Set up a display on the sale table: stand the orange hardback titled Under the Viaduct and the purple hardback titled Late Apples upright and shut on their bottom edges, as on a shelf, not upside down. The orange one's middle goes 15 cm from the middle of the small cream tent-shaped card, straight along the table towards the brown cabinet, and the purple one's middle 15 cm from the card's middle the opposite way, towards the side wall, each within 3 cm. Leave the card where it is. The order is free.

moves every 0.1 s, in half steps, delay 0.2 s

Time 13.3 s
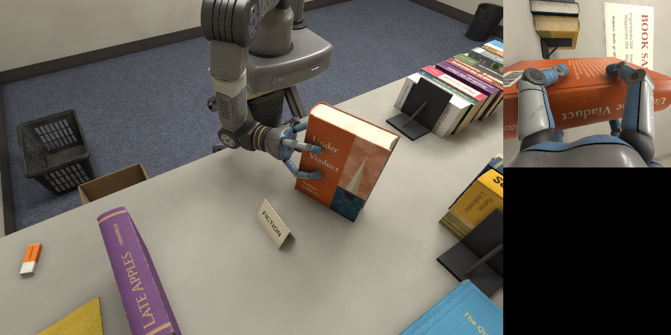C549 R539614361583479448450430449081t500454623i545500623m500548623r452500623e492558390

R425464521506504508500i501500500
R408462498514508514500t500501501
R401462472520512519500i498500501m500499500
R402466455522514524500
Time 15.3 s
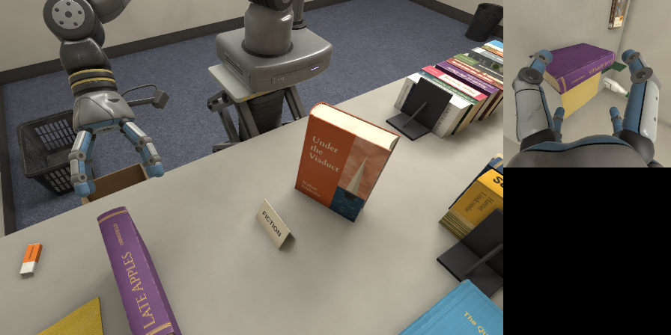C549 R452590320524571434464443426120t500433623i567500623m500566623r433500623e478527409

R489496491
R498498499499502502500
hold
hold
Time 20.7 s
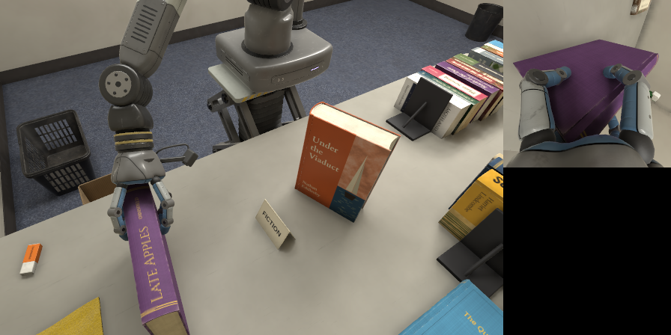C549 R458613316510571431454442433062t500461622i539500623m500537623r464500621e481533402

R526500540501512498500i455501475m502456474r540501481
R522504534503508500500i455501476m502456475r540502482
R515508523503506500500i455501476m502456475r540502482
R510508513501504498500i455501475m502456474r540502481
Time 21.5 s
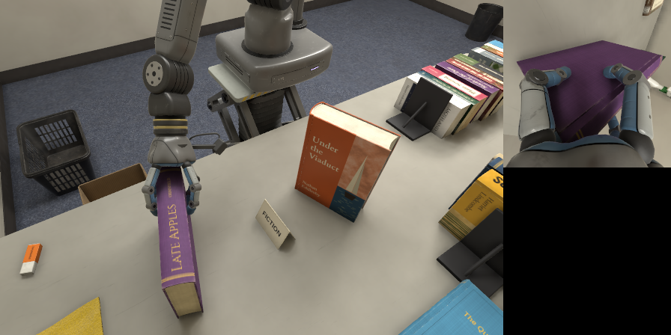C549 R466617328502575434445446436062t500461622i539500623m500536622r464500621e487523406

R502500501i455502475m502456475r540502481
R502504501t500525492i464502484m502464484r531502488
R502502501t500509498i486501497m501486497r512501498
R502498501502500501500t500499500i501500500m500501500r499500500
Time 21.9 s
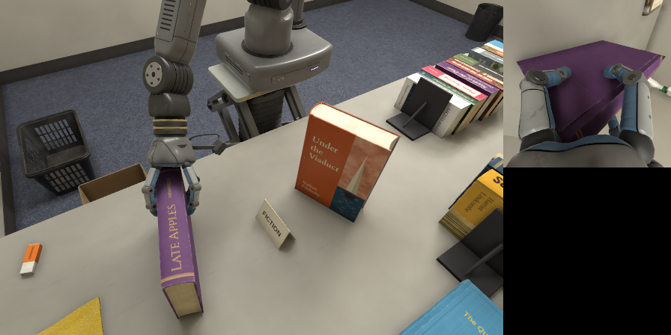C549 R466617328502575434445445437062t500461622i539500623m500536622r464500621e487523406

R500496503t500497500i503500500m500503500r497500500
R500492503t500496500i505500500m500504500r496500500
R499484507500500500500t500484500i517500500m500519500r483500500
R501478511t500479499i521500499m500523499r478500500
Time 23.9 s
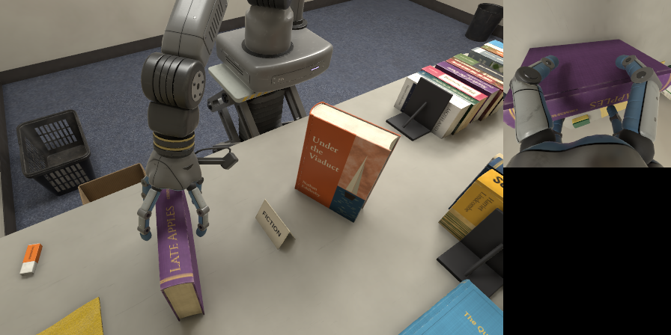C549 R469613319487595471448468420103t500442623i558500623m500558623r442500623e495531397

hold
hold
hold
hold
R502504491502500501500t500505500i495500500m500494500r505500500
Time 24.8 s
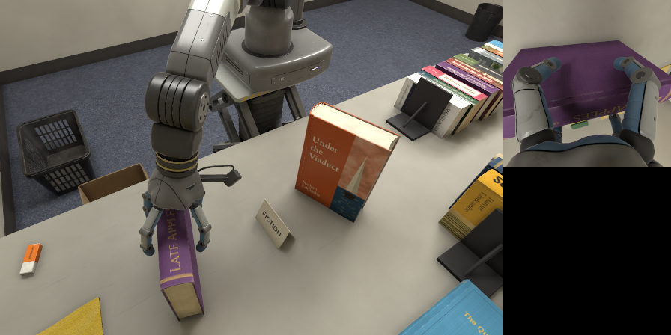C549 R469616314485595474449470419095t500446623i554500623m500554623r446500623e496541392

R498500499500500500500t500497500m500494500r505500500
R499496502i495500500m500494500r505500500
Ri495500500m500494500r505500500
Ri495500500m500495500r505500500
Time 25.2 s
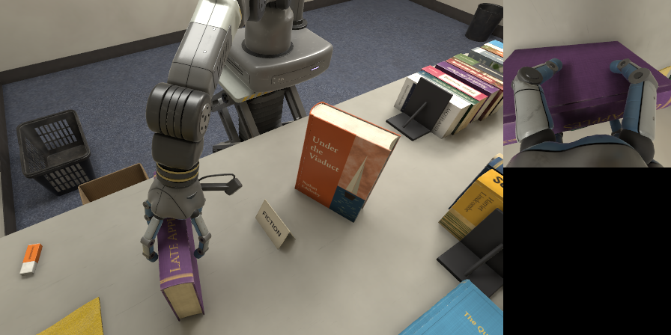C549 R469617312485596475449471419088t500446623i549500623m500548623r451500623e496547390

Ri495500500m500495500r505500500
Ri495500500m500495500r505500500
Ri495500500m500495500r505500500
Ri500500501m500495500r499500500
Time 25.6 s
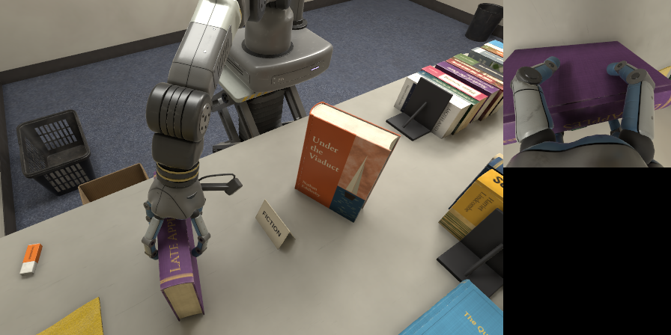C549 R469617312485596475449471419085t500444623i544500623m500542623r456500623e496547390

Ri501500500m500495500
Rt500510500i493500499m500494499r507500499
Rt500522499i476500495m500479495r524500495
Rt500534494i460500485m500464484r540500484
Rt500535489i452500476m500456475r544500476
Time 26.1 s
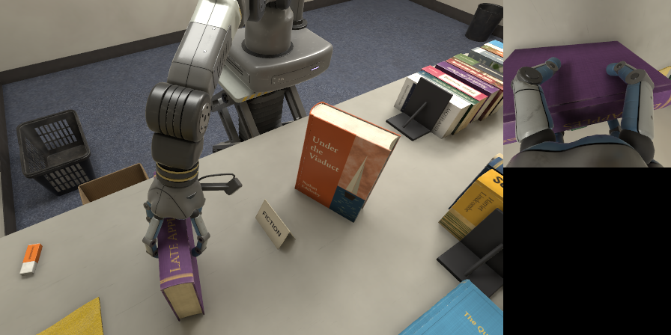C549 R469617312485596475449471419077t500448623i543500623m500538623r459500623e496547390

Rt500529490i452500475m500457475
Rt500528491i451500475m500458476r541500477
Rm500458477r541500478
hold
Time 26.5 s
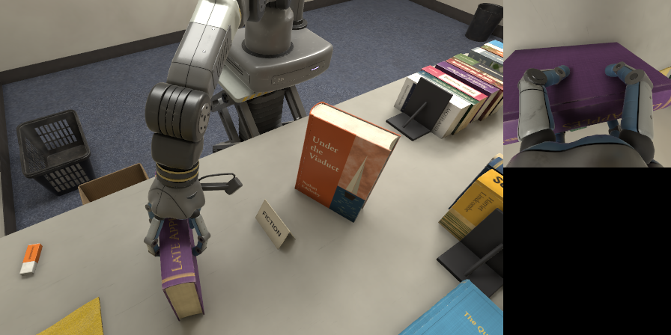C549 R470617312486596475449471419062t500459622i542500623m500535622r465500622e496547390

R499494502
R499482502
R497466500496500499500
R493452496489496491500
R488448495483492483500i453501476r541501478
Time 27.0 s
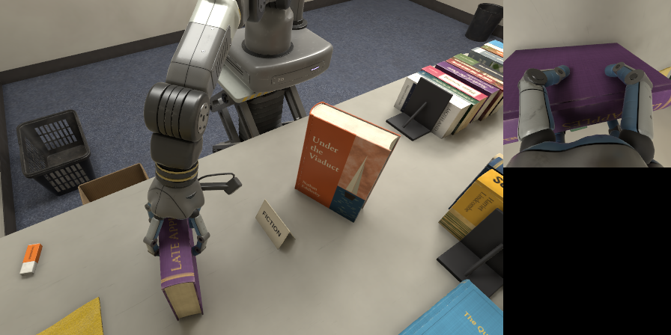C549 R469617312486596476449472419063t500459622i541500623m500535622r465500622e496547390

R487442497477488478500
R486442498471486476500
R486446498468486473500
R487456503466486472500
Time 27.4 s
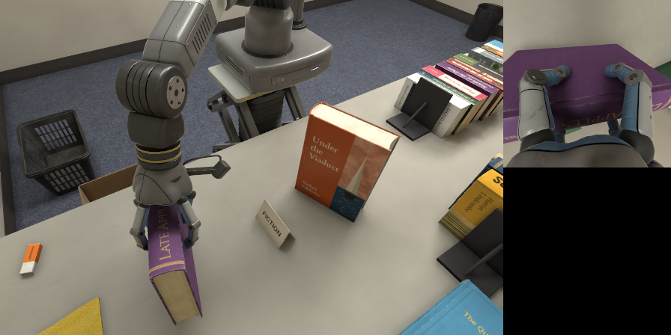C549 R467608310498593464450468420062t500459622i541500623m500535622r465500622e492540394

R489462504463488472500
R492468506464490475500
R498474509461490475500
R501480511461492475500
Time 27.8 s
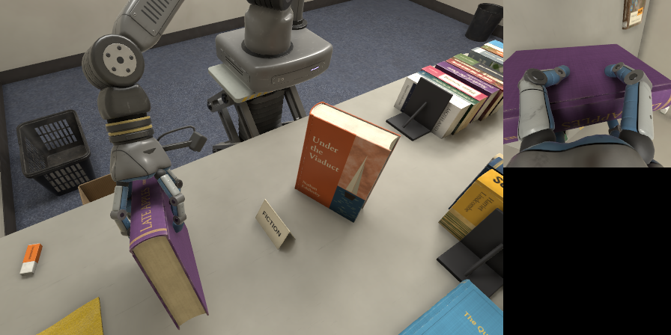C549 R465600309521579442450458424062t500459622i541500623m500535622r465500622e484534400

R503488515460494477500i453501476m501459477r541501478
R509496518460494477500i453501476m501459477r541501478
R513504522458496478500i453501476m501459477r540501478
R518510525457500480500i453502475m501459477r540502478
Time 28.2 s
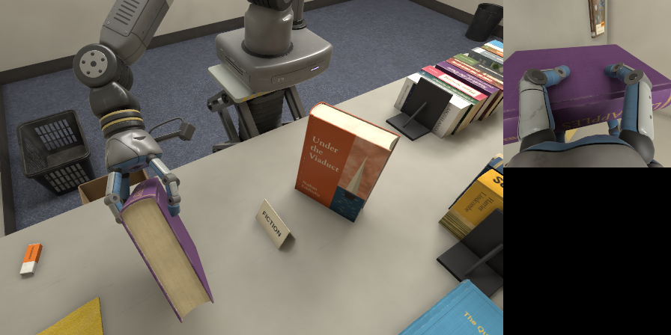C549 R466597310536554424446446435062t500459622i541500623m500535622r465500622e479533403

R521518525459502481500i453502475m501459477r540502478
R522522526459504484500i453502476m501459478r540502479
R522524526463504485500i454502476m501459478r540502479
R524522525467506486500i454502476m501459478r540502479
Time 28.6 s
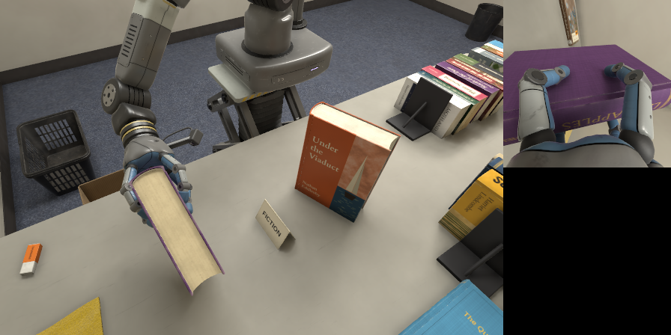C549 R470601314543523412438437453062t500459622i541500623m500535622r466500622e475539403

R525518523471506488500i454502476m501459478r540502479
R525514523474504491500i454502476m501459478r540502479
R522510521476502491500i454502476m502459478r540502479
R517508517481504492500i454502475m502459477r540502479
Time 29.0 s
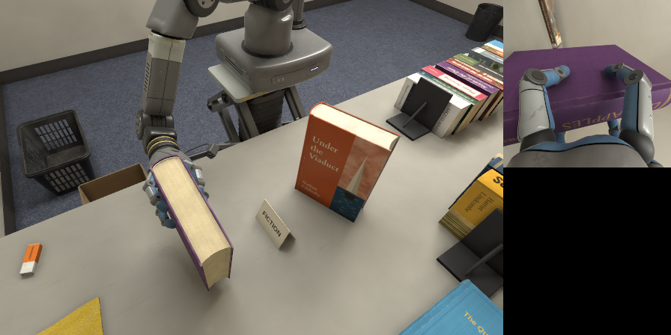C549 R475607319539497408431433473062t500459622i541500623m500535622r466500622e474550400

R513506516484504494500i454502475m502459477r540502479
R510502513487502494500i454502475m502459477r540502479
R506496508i454502475m502459477r540502479
R503492503496500499500i454502475m502459477r540502479
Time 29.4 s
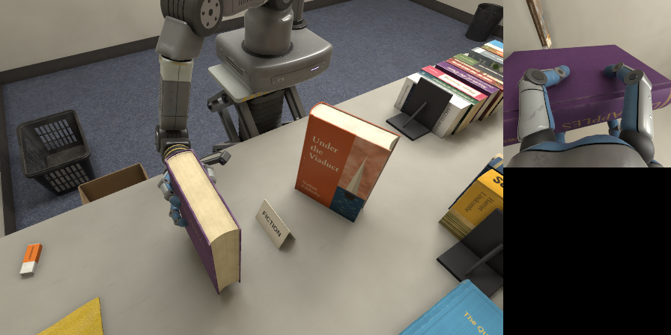C549 R478610322536483408428433484062t500459622i541500623m500535622r466500622e474557398

Ri454502475m502459478r540502479
R500492503i454502475m502459478r540503479
R502492504497500497500i454503475m502459478r540503479
Ri454503475m502459478r540503479
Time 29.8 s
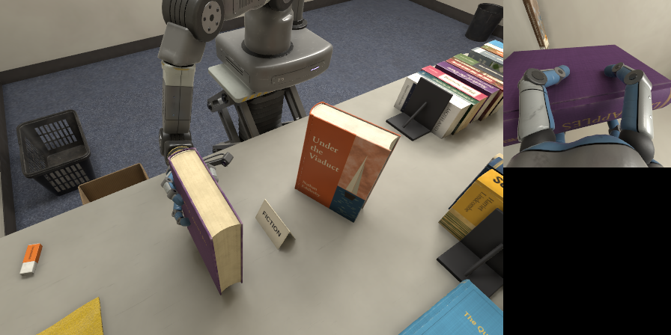C549 R479610323536480409427433486062t500459622i541500623m500535622r466500622e475559398

R502498501i454503475m502459478r540503479
R502510501494500498500i454503475m502459478r540503479
R503516500i454503475m502459478r540503479
R503516500494500498500i454503475m502459478r540503479
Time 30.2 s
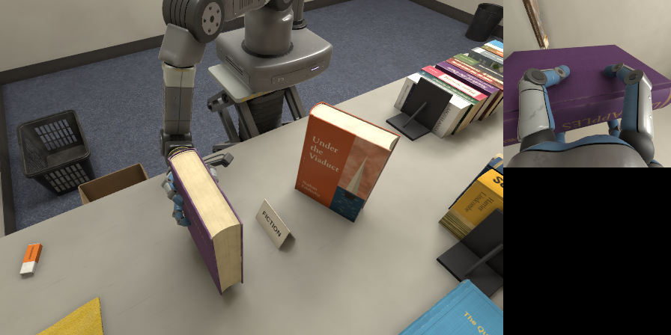C549 R479611323536479409427433486062t500459622i541500623m500535622r466500622e475560398

R500512500i454503475m502459478r540503480
R500508503496500499500i454503475m502459478r540503480
R500500503i454503475m502459478r540503480
Ri454503475m502459478r539503480
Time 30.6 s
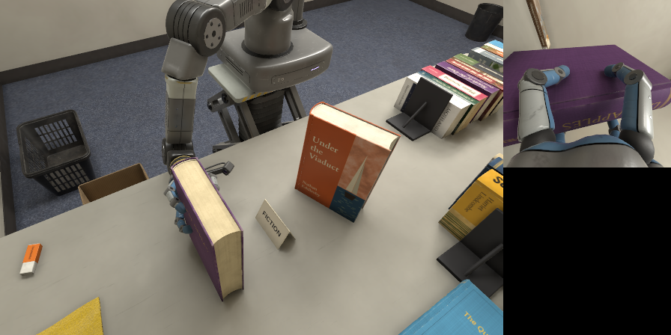C549 R479616322536477409426433488062t500459622i541500623m500535622r466500622e475566398

Ri454503475m502459478r539503480
Ri453503475m502459478r539503480
Ri453503475m502459478r539503480
R500502503499500502500t500514497i473502492m501477492r522502493
R500500503t500499500i499500500m500499500r501500500
R499498502t500498500i502500500m500502500r498500500
R499496502498500499500t500496500i504500500m500504500r496500500
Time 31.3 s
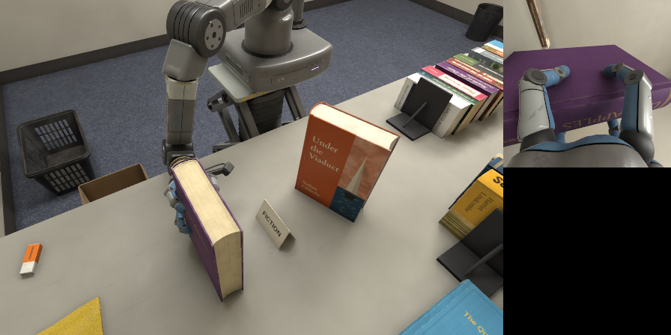C549 R479616322536477409427433488063t500459622i541500623m500535622r466500622e475567398

R494492508t500491500i510500499m500514500r486500500
R488484521t500477500i523500499m500529500r471500500
R478478536t500470499i534500497m500534500r466500500
R470472548t500480500i523500499m500526500r474500500
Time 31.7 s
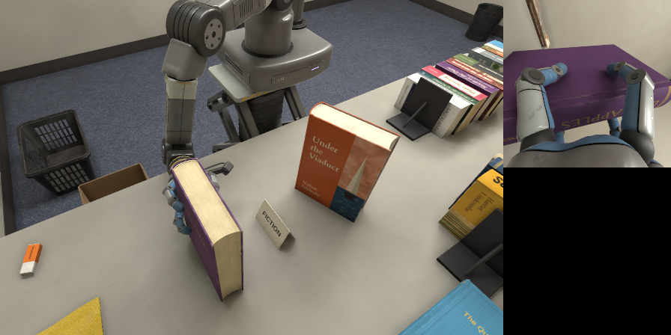C549 R478615323536477409426433488073t500453622i546500623m500540622r461500622e475567398

R468466554t500493500i510500499m500513499
R467460556t500500501i499500501m500503500r496500500
R468458554
R472462549
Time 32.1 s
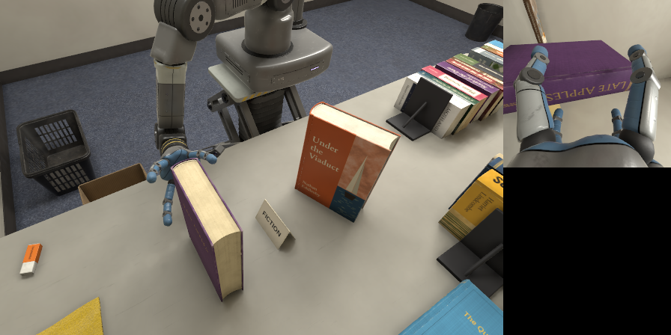C549 R473610333535477409426433489126t500427623i575500622m500573623r428500623e469559402

R475468542
R479472535
R483476527
R486482523
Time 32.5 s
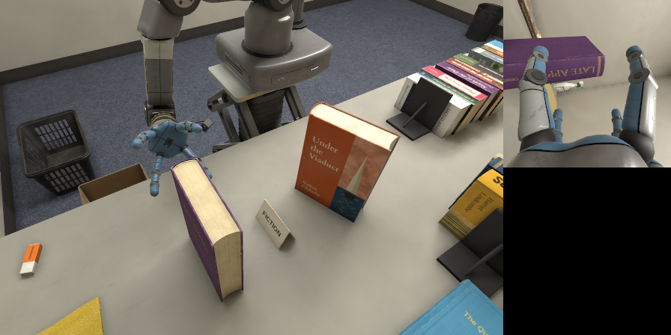C549 R467602343535477409426433489126t500427623i573500623m500573623r427500623e463551409

R492488516
hold
hold
hold
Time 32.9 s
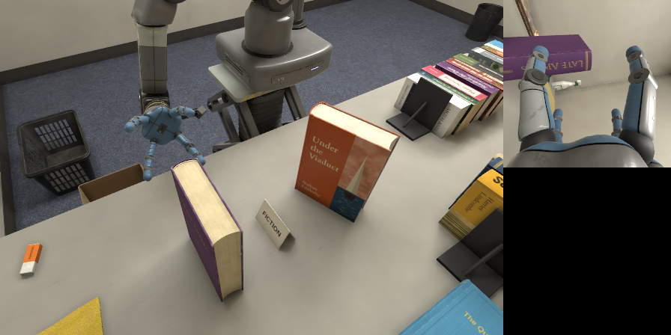C549 R464598348535476409426433488126t500427623i573500623m500573623r427500623e461547413

hold
hold
hold
hold
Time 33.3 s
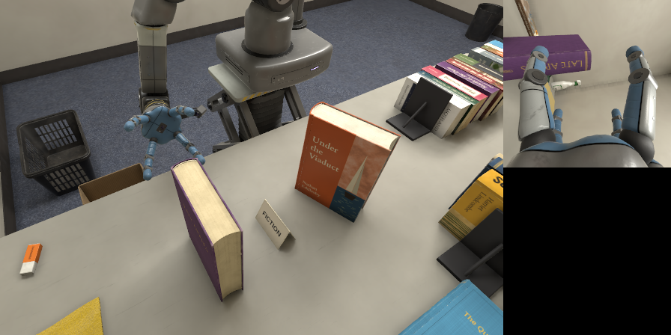C549 R464598348535476410426433488126t500427623i573500623m500573623r427500623e461547413

hold
R502498501
hold
hold
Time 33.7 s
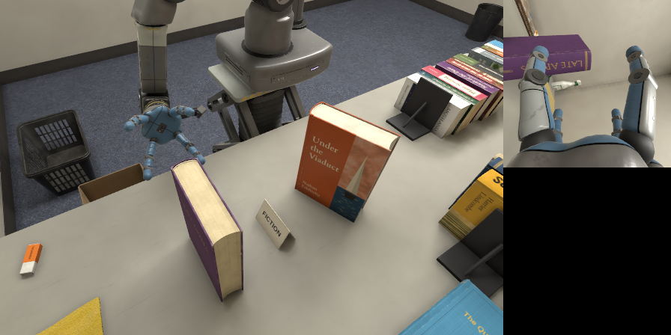C549 R464598348536476410426433489126t500427623i573500623m500573623r427500623e461547413

done
